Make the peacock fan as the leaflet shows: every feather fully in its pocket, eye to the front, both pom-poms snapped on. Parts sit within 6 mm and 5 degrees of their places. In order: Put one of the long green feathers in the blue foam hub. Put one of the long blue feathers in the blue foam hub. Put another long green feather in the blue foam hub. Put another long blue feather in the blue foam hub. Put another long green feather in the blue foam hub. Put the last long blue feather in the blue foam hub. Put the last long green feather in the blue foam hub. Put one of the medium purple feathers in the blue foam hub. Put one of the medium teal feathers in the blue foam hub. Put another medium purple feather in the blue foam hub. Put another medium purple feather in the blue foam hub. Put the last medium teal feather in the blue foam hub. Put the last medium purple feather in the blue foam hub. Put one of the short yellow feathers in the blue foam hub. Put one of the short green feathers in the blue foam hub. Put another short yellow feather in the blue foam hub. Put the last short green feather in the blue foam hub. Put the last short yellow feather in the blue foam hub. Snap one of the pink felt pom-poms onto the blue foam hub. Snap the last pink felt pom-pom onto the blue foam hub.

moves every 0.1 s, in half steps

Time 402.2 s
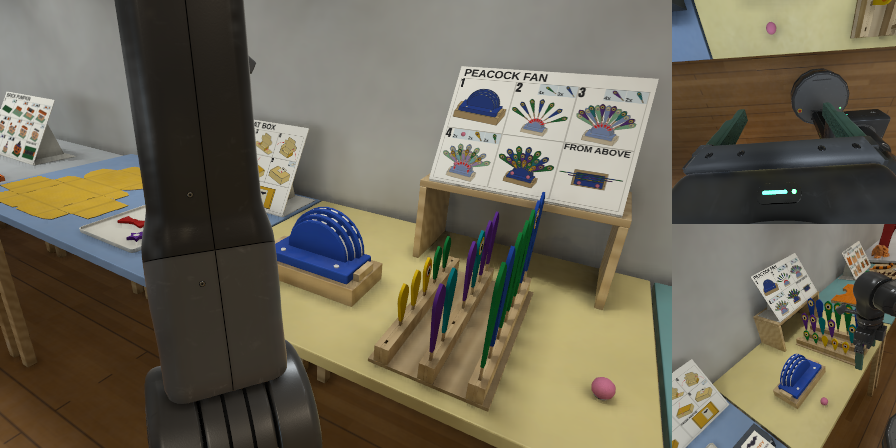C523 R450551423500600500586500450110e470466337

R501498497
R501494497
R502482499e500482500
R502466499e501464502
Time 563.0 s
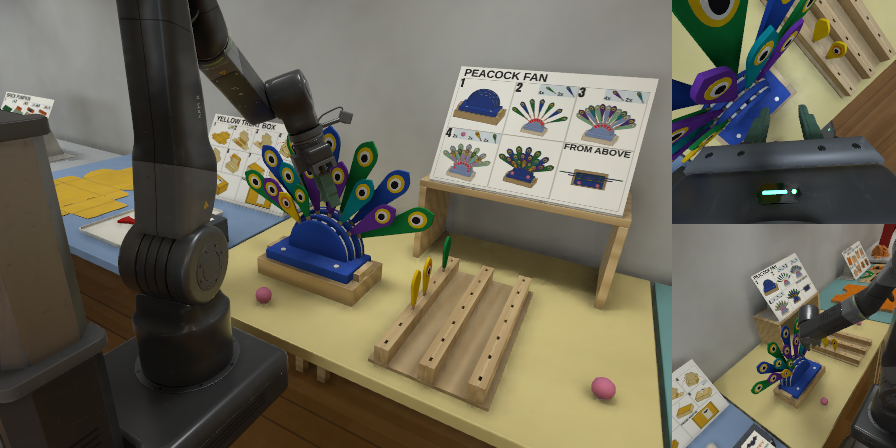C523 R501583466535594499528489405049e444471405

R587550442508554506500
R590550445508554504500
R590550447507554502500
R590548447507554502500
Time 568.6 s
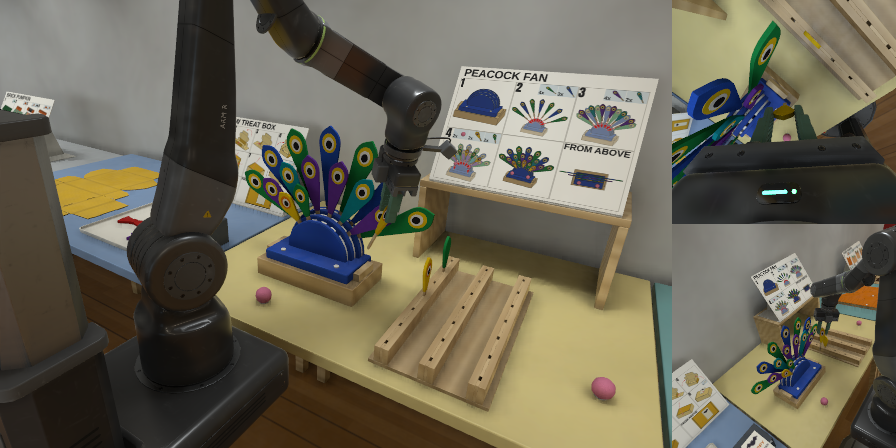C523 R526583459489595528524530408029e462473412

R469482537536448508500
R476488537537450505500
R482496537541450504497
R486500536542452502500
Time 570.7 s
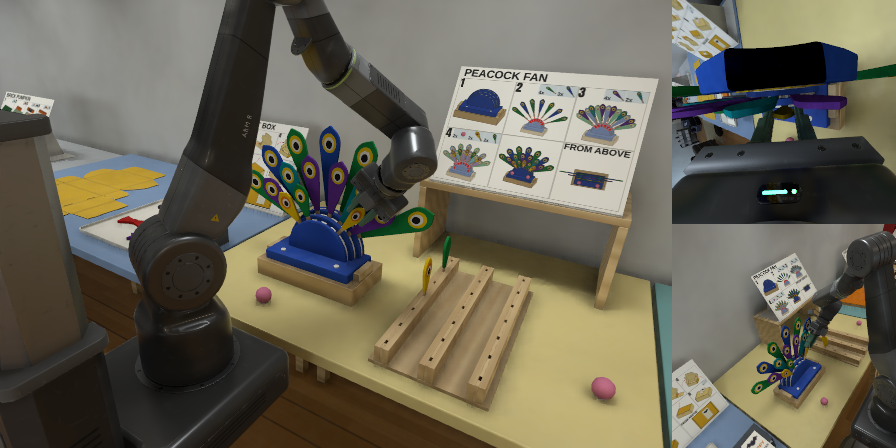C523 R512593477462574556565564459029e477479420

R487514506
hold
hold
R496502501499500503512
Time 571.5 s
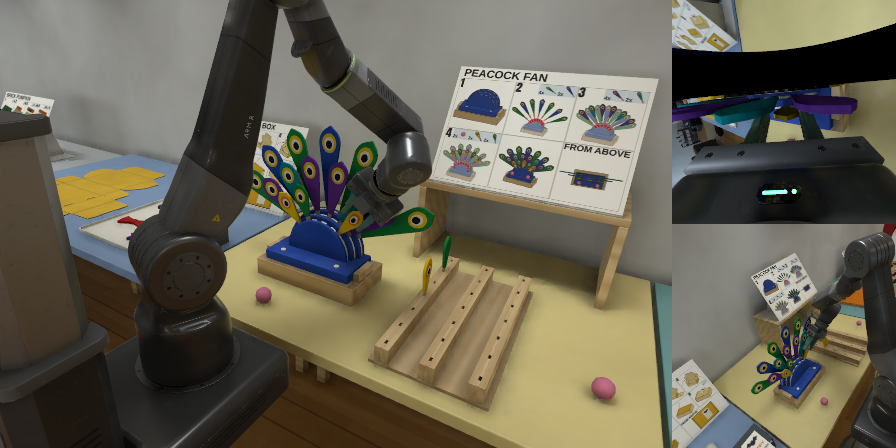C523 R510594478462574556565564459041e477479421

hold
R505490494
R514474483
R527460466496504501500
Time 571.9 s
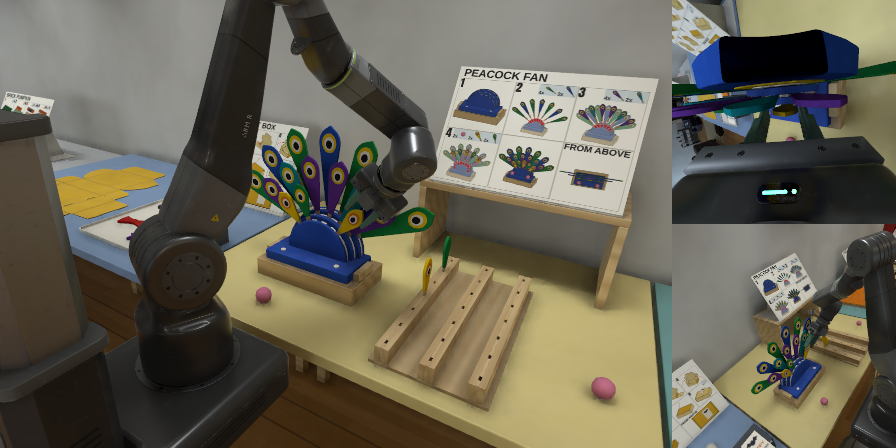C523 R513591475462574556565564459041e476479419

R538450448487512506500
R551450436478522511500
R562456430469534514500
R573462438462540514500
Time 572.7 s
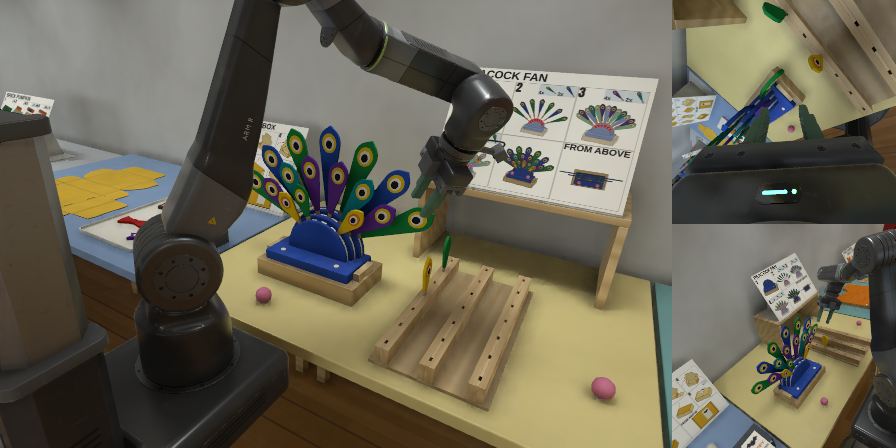C523 R545577456473590535517540410053e480479415

R589518529466550506500
R579534547466550504500
R567548561467550502500
R555562569470552499500
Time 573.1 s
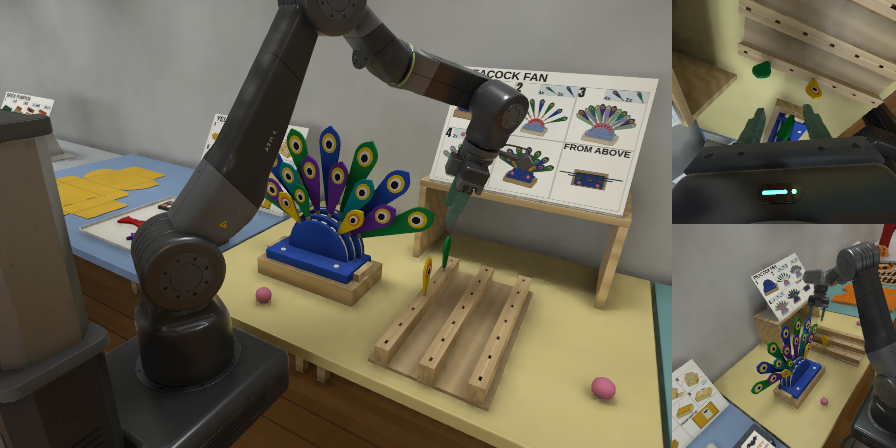C523 R562585467480596520480516403054e493488426

R541574571472552496500
R526580563475546495500
R512580553480538496500
R503572537488528495500
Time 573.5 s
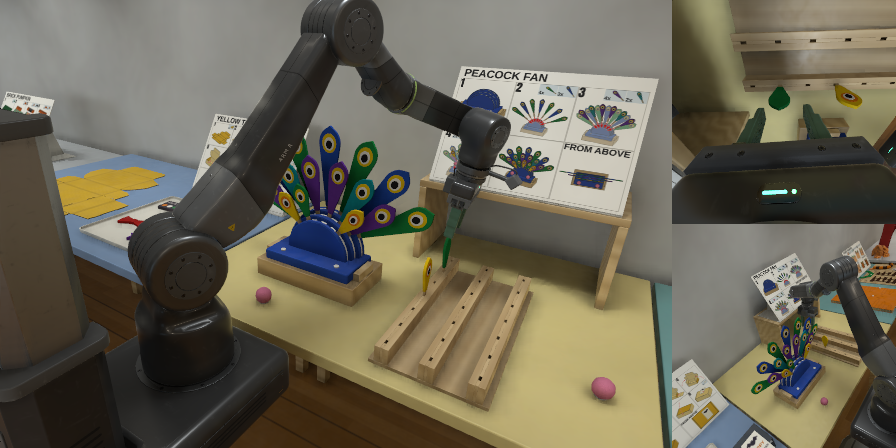C523 R567602479487599508451501413054e500498439

R498562520494514495500
R494548508
R495538504500500500500
R496524501
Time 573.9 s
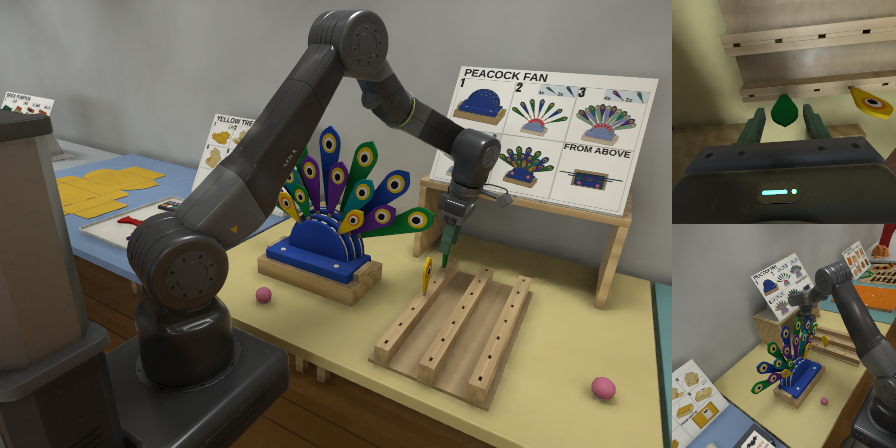C523 R567613481488599507447500415054e503503444

R497510499
hold
hold
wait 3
R496496499
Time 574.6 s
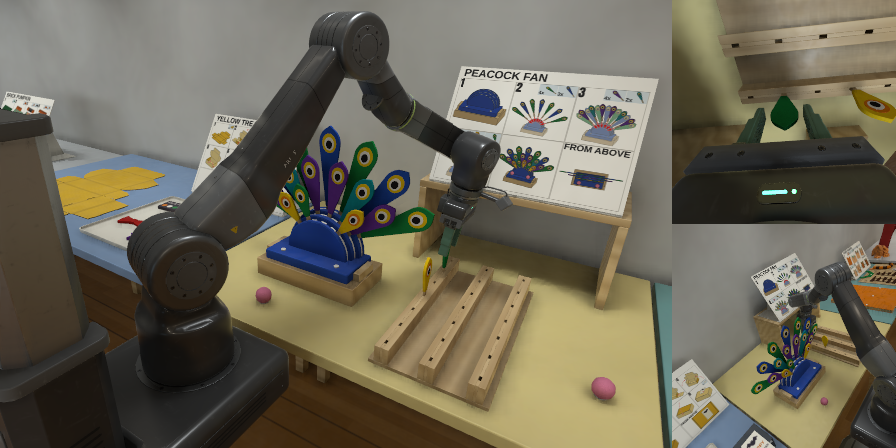C523 R567613481488599507448500415054e504504444

hold
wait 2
R498498501500500500497
hold
hold
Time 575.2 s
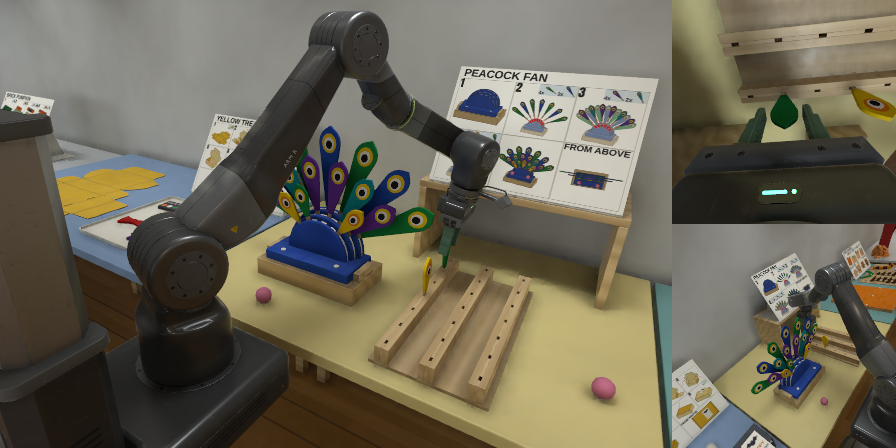C523 R566613481488599507448500415051e503503444

R497498499500500500497
hold
R497498499499500498497
hold
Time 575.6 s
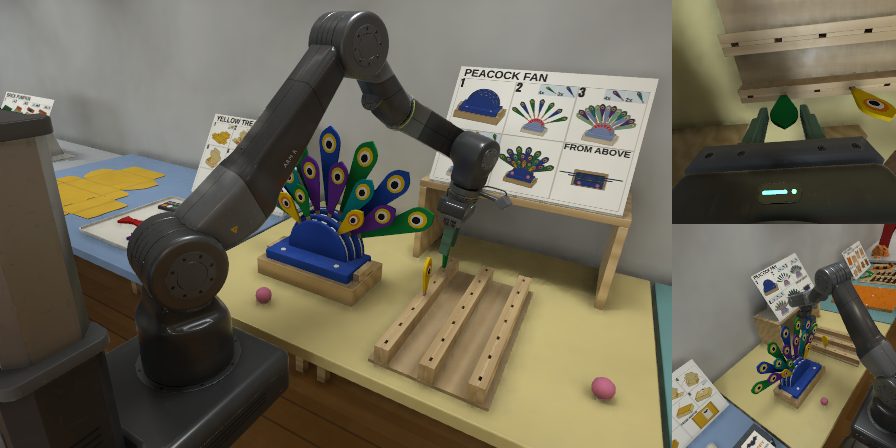C523 R566613481488599507448500415045e503503444

R498498501500500500497
hold
R497498499500500500497
hold
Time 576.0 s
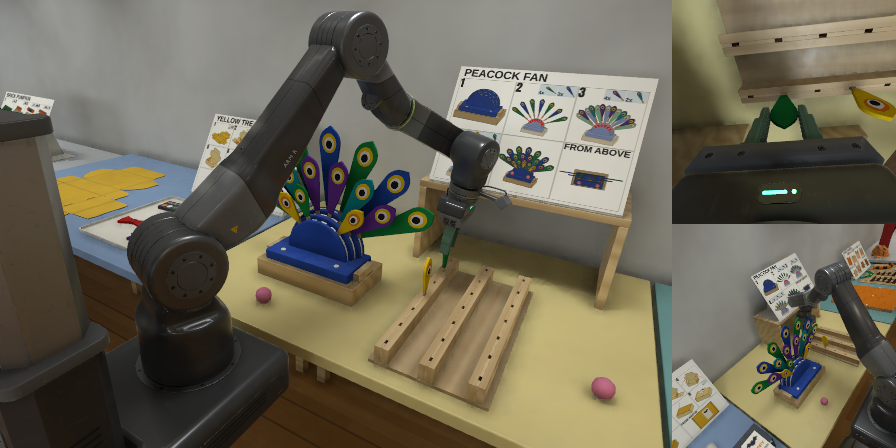C523 R566613481488599507448500415040e503503444

R497498499502500499497
hold
R497498499500500500497
hold
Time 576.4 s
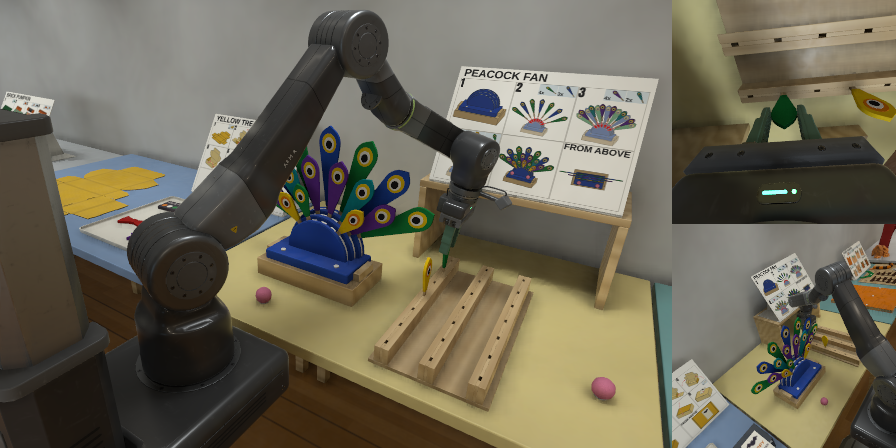C523 R566613481488599507448500415036e503503444

R498498501500500500497
R498498501500500500497
R497500499500500500497
R497488499500500500497
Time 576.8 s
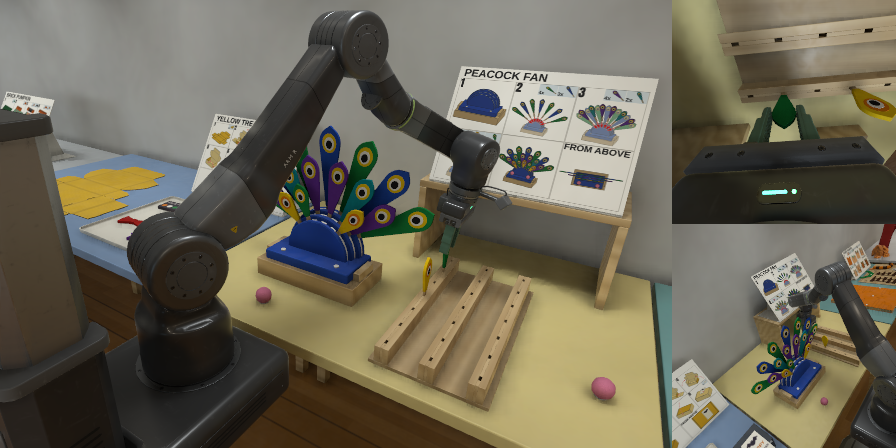C523 R566613481488599507448500415034e503503444

R497466499500500500497
R498448501499500498497
R497440499500500500497
R499434496500498500500
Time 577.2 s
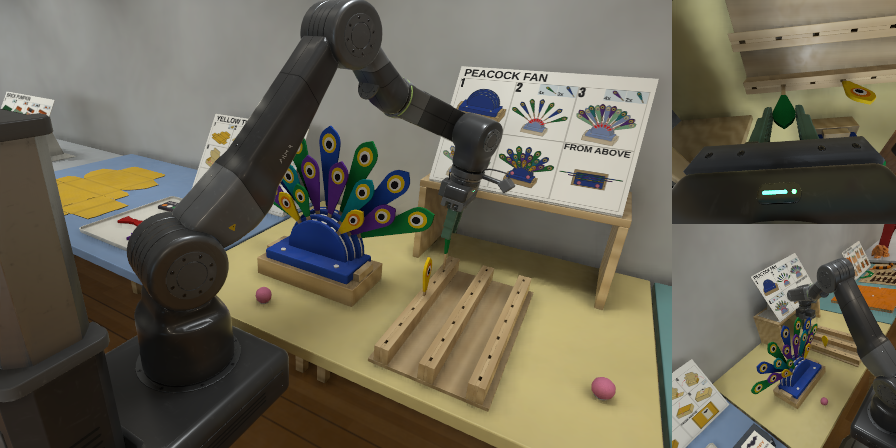C523 R566602481488599507448500415032e500500442

R501420491500494500497
R498406482502488499500
R496394472504476499497
R489388464503466497500
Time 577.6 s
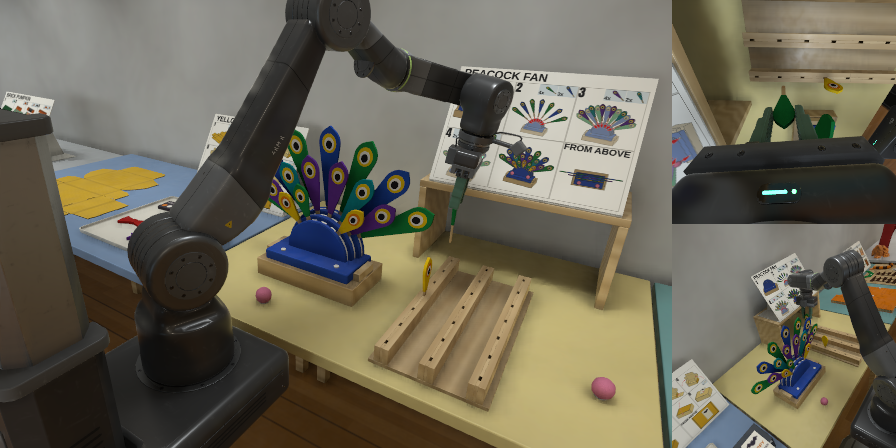C523 R566581476488599507460502408031e495493436

R481390458503460497497
R467396454505456496500
R450404453506454498497
R429416455506452498500
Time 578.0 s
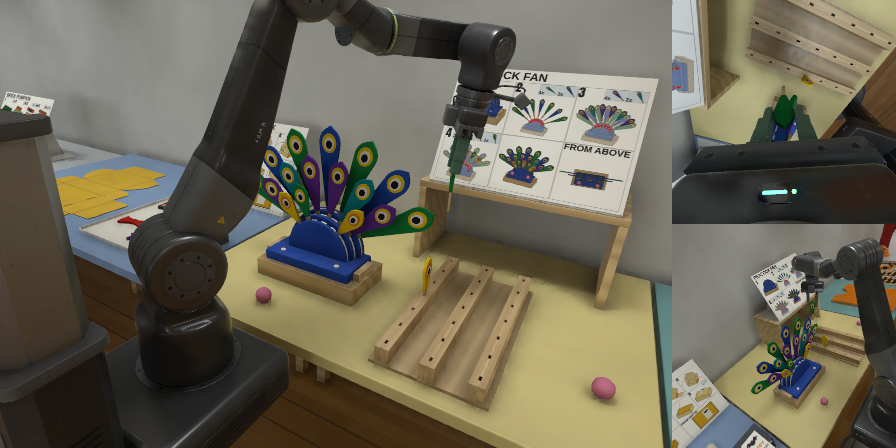C523 R558559466488599508492507401030e484483426

R412432460505450496500
R398454469509448495497
R387476479515450495500
R383496486522452495500
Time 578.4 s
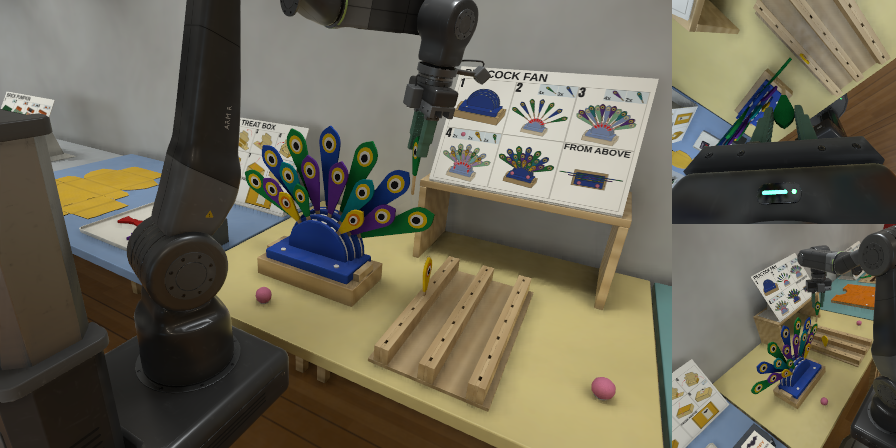C523 R536551460489599513530516406029e464474414

R381512495525454494500
R387530506527456492500
R393544514528456489497
R404558521527454487500
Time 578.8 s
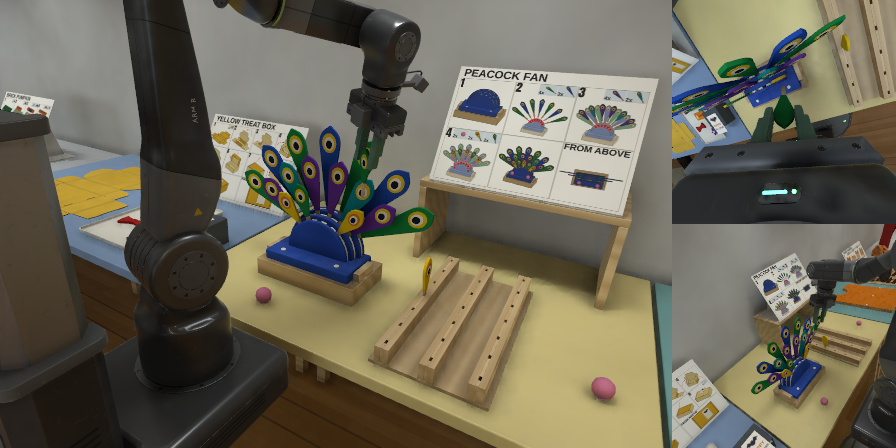C523 R512559462489595529561529427029e446470401

R415570529529456485500
R433574535525464486500
R457570536520476490500
R478558532513486496500
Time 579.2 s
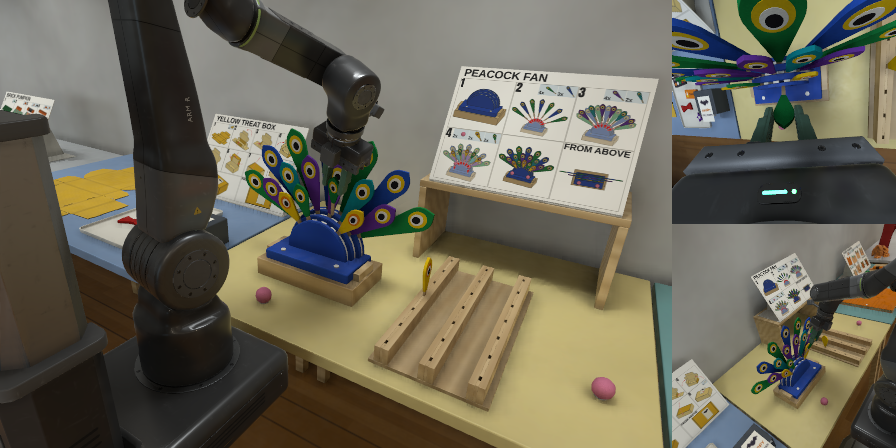C523 R499575469489590542579533449029e442470398

R493542523
R498524515502500499500
hold
R498500501
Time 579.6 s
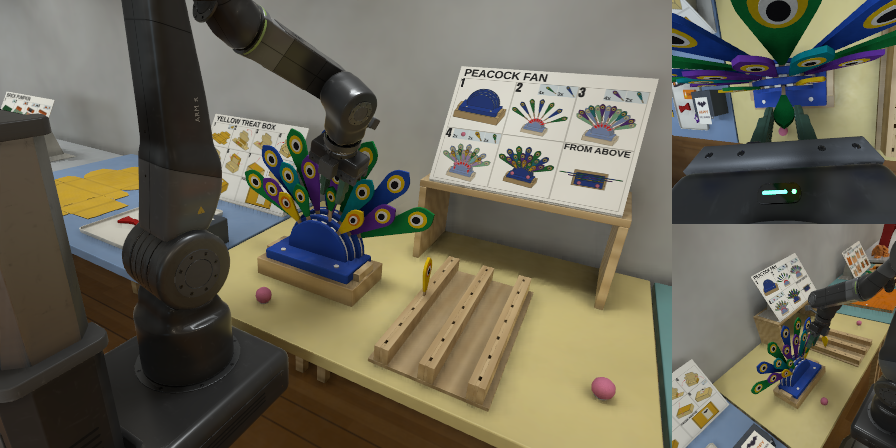C523 R499579472489589543580534450029e445470402

R500500500
hold
hold
hold
R502500499
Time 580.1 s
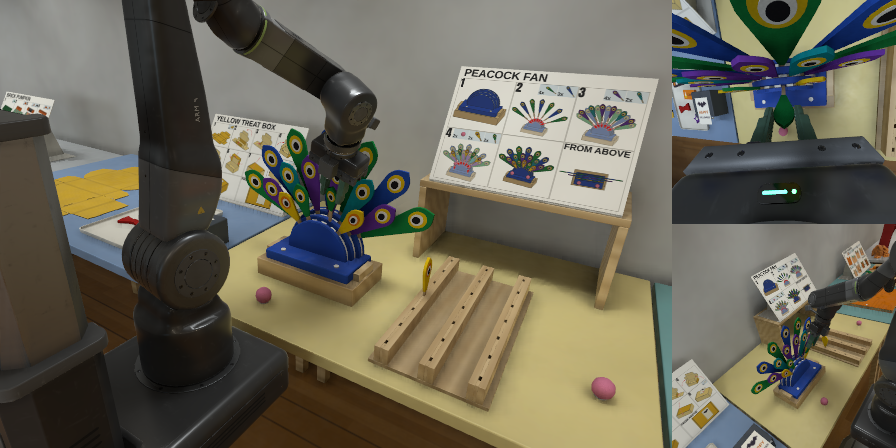C523 R499579472489589543580534450029e445470402

hold
hold
hold
R497508503500498500500
R496516508498498501500
